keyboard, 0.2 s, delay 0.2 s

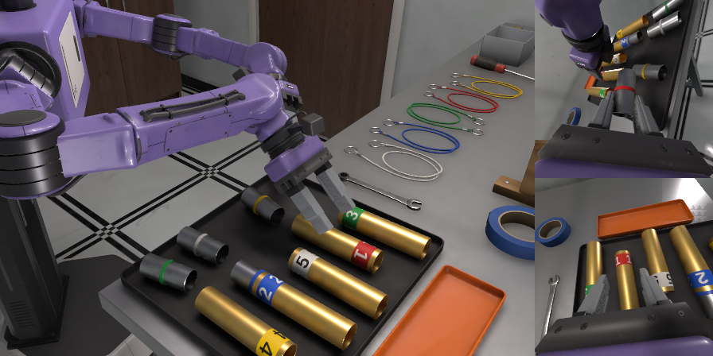R 102 478 606, 57 69 -45, -63 0 -78, 55. L 34 464 787, 19 44 -88, -59 77 26, 35. Camera 553, 0 56 83, 100 0 0

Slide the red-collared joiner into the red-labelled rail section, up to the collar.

R> d1 f10 s1 k1 L> x10
